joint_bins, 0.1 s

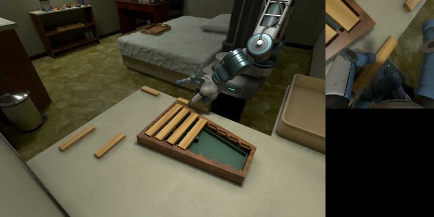R joints -91 87 24 120 39 30 159, 394 1 40, 3 -54 -84, -100 -5 0, 29, tips 0 -24 158, 107 0 151, 0 24 158, 23 0 98. Torso joints 499. Base. Camera 973 308 507, -59 -51 -63, -64 76 -1

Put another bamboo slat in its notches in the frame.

128 129 130 129 127 125 130 46 128 128 128 128 128 128 128 128 128 128 128 128 128 128 128 128
